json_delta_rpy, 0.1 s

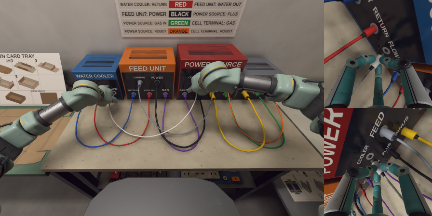R 643 -162 142, 74 1 -68, -68 -1 -74, 11, tips 0 -11 145, 14 5 146, -13 5 147. L 647 266 70, 72 1 -69, 69 1 72, 12, tips 0 12 145, 14 -7 146, -13 -6 146. Base. Head 0 45. Camera 108 0 529, 71 0 -71, 0 -100 0

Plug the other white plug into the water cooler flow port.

{"right": {"position": {"x": 0.4, "y": 0.1, "z": 0.1}, "grip": 0.00}, "left": {"grip": 0.00}}
